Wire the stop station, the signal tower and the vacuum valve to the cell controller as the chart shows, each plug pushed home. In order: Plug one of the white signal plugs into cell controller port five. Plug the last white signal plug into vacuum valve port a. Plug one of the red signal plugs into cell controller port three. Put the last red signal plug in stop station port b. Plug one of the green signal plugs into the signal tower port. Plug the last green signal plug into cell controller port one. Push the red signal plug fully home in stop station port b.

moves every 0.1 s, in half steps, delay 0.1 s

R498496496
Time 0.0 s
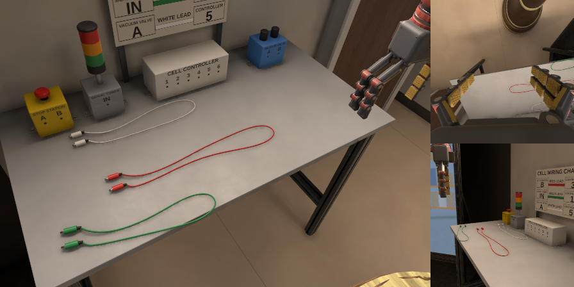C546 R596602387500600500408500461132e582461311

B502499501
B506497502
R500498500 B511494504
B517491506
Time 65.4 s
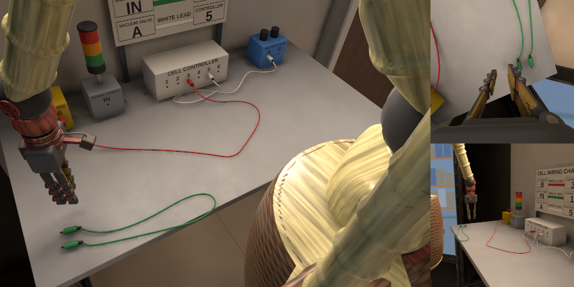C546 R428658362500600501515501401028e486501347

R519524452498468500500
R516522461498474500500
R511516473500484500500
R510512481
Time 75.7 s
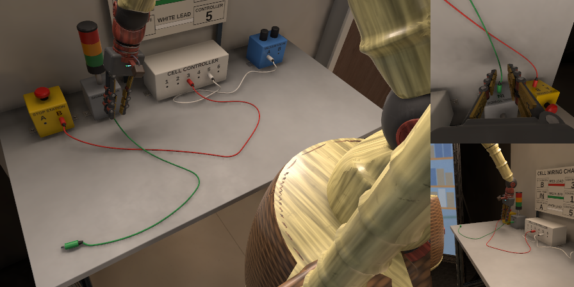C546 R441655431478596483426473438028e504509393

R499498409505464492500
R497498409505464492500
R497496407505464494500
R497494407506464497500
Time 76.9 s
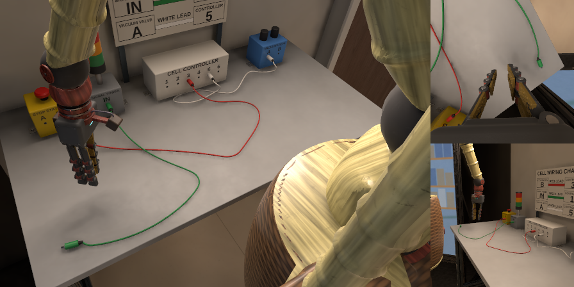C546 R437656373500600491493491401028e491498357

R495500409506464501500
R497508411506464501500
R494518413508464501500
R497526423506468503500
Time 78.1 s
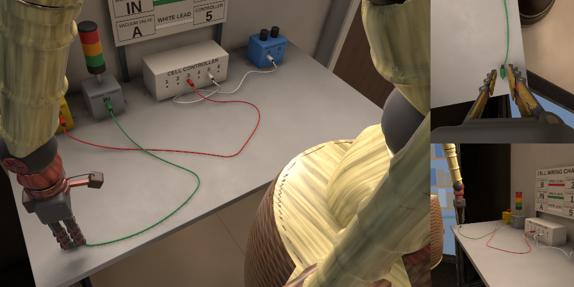C546 R434665343500600500534500406028e483503336

hold
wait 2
R502508498
R502522498
R502532498
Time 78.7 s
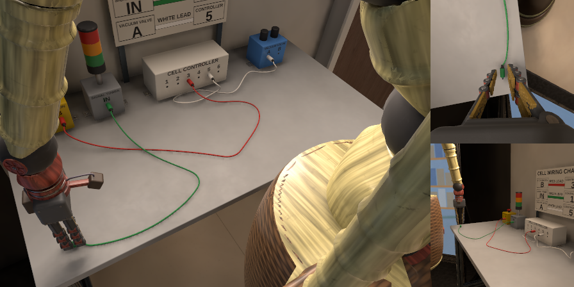C546 R434667343500600500534500406028e482505336

R500530498500500500500
R500520498
R504510498
R504502500
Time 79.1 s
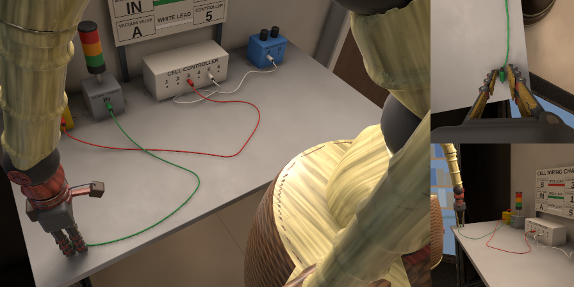C546 R434673343500600500534500406028e480509336

hold
hold
R502496500500500500472
hold
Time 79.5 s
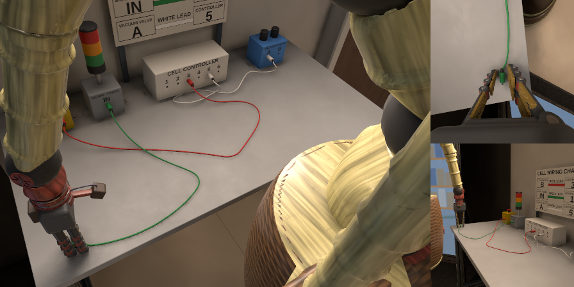C546 R434673343500600500534500406028e480509337

hold
hold
hold
hold
hold
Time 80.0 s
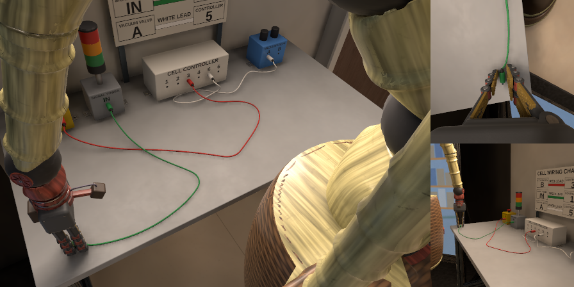C546 R434673343500600500534500406015e480509337

hold
hold
hold
R502494498
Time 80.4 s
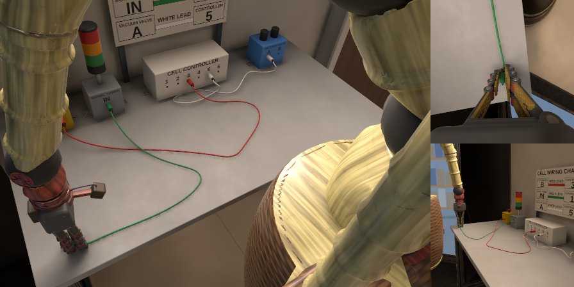C546 R434673343500600500534500406013e480509337

R502486498
R504476498
R504464500
R504456500
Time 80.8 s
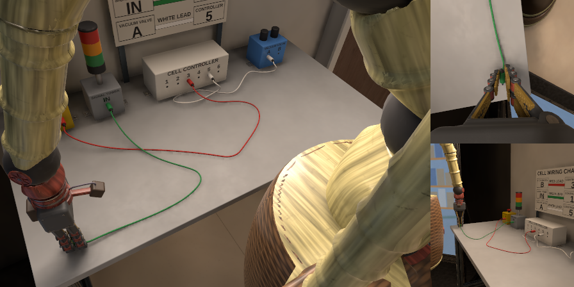C546 R434670343500600500534500406013e481506336

R502456500
R502464498
R502478498
R500486498
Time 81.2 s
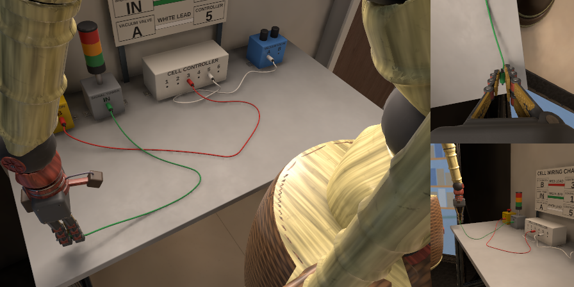C546 R434663343500600500534500406013e484501336

hold
hold
R504496500
hold
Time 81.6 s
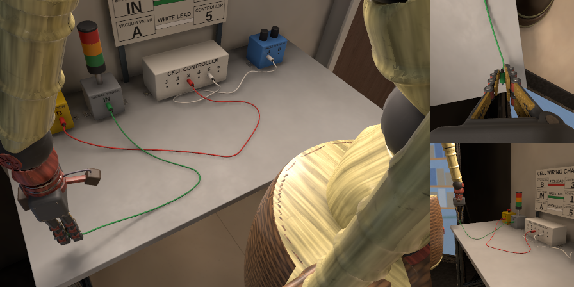C546 R434662343500600500534500406013e484500336

hold
hold
R514492521500508500500
R525488549500516500500
R537482576500526502500
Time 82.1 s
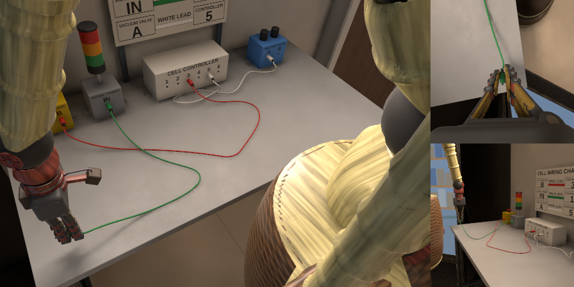C546 R435661346500600500531500405013e486499339

R545478593500532500500
R551478599500534500500
R551480599502534498500
R549484599502534498500
